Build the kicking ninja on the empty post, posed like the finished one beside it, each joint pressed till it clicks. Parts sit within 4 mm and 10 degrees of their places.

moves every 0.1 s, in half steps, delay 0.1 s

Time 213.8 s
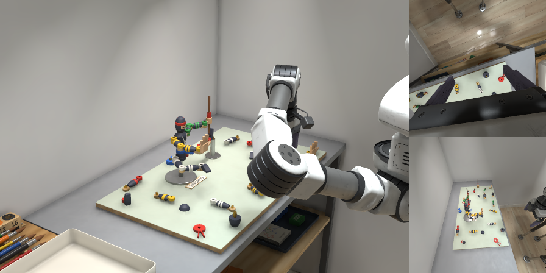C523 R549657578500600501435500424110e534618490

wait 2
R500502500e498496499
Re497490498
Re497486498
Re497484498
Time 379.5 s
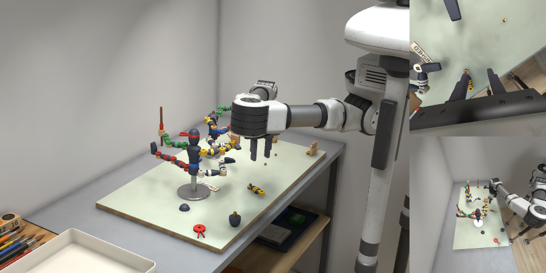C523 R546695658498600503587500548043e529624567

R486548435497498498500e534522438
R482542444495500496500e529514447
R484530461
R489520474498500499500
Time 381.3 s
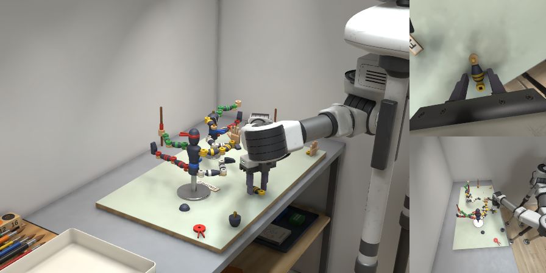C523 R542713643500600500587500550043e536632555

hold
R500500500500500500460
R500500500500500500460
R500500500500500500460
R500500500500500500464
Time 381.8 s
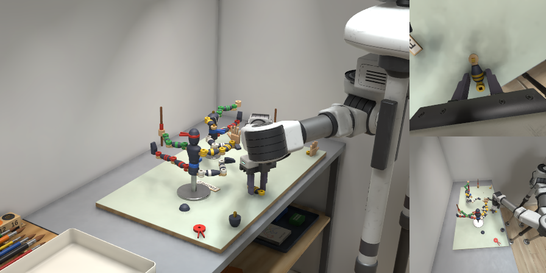C523 R542713643500600500587500550025e536632555

hold
hold
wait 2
R500486500
R503472502500504500500
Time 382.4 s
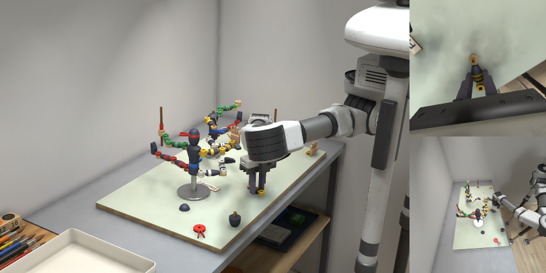C523 R542712643500600500587500550024e536632555

R512462511500518500500
R521460523500534500500
R525458536498554499500
R527460547498570499500
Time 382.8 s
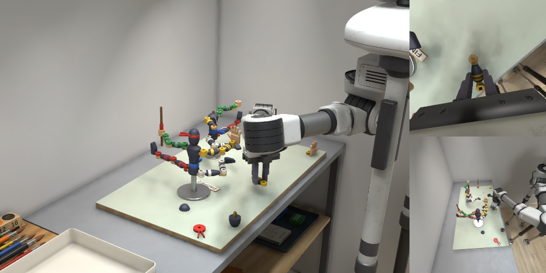C523 R545704647500600500596500527024e533626560

R515460554497578500500
R501460553497578500500e472480561
R484460553498578499500e478488556
R471460553498580499500
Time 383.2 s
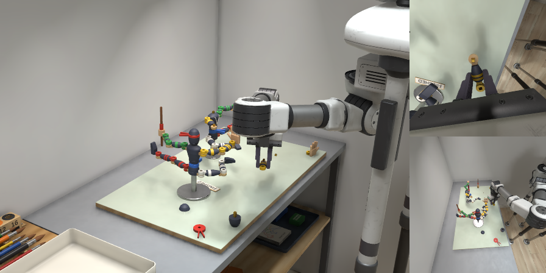C523 R546695659499600498595500470024e527622573

R462460551500580500500
R457462548500580500500
R451462546500580500500
R448460546500582500500
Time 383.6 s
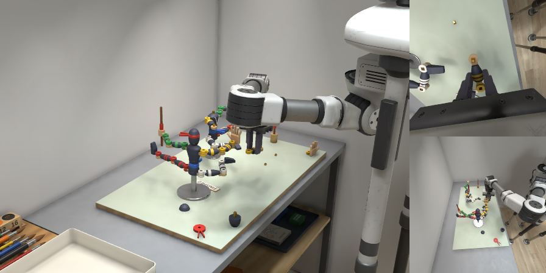C523 R537686669498600498562500422024e524618581

R448460544501582498500
R445462541501580498500
R444464538501580498500
R444466536501578498500
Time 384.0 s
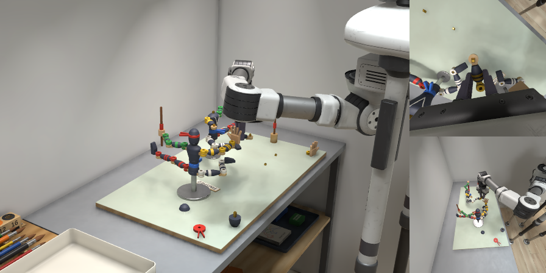C523 R526678679499600499507500400024e523617588

R451470529501568498500
R462476524500556497500
R473484517498540499500
R482490511500524500500
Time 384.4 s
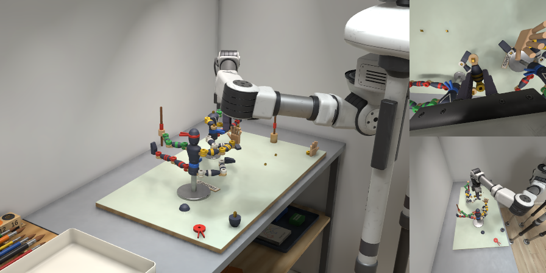C523 R517673684500600499466500406024e522618594

R492496504502512501500
hold
R500500500500500500500
hold
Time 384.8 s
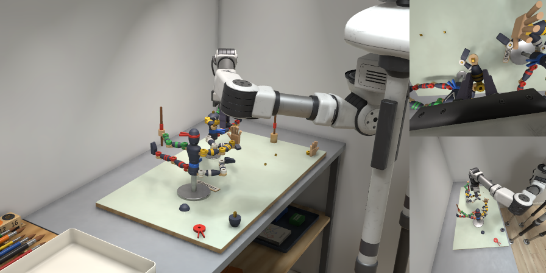C523 R516672684500600500461500408024e521618594

hold
hold
R496502509
R490504520
R489504524
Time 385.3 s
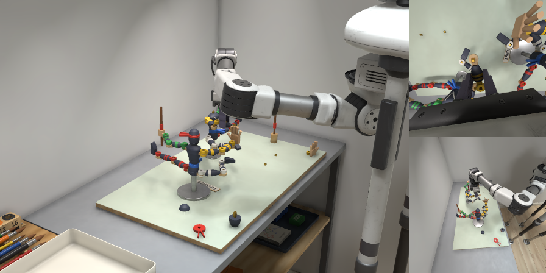C523 R515672686500600500461500408024e521618596

R489504522
R492504514
R496506509
R498510503
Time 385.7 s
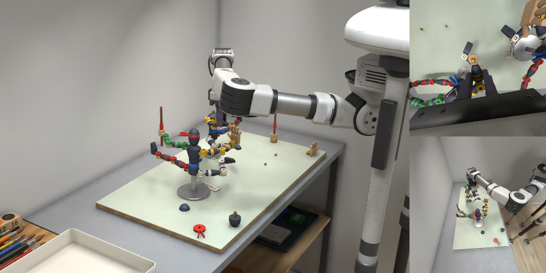C523 R513673690500600500461500408024e521618600

R499512502
R500512500
R500512500
hold
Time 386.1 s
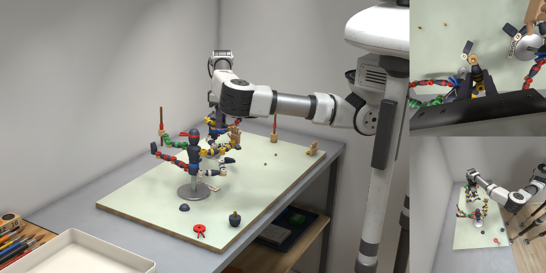C523 R513675690500600500461500408024e521620600

R500504500
hold
hold
R500500500500500500510
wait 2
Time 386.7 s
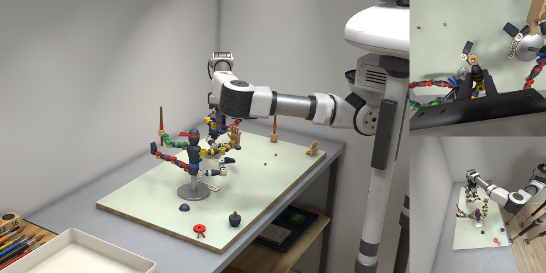C523 R513676690500600500461500408024e521620600

hold
hold
hold
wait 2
R500490500
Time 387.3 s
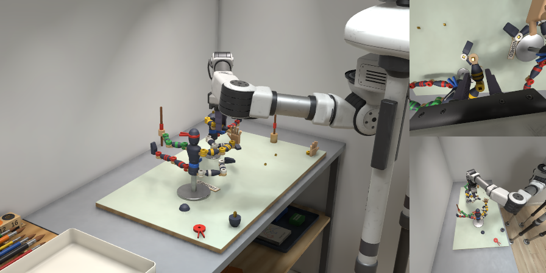C523 R513676690500600500461500408034e521620600

R499480502
R495474504
R489474504500502500467
R480480507
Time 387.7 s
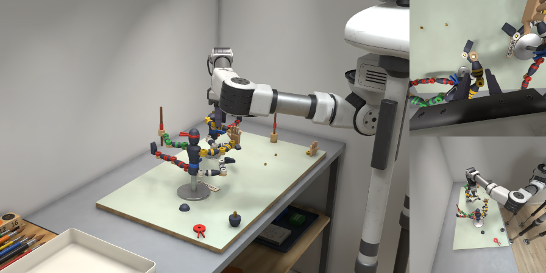C523 R512671690500600500461500408034e521618600

R474488511500504500500
R477500511500504500500
R481508509500504500500
R489516504
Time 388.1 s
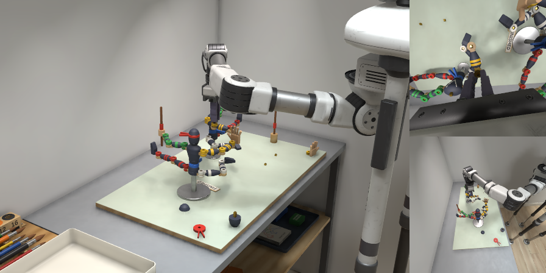C523 R507671693500600500458500409000e521618603

R494522501
R500524500
R502524501
R502530501
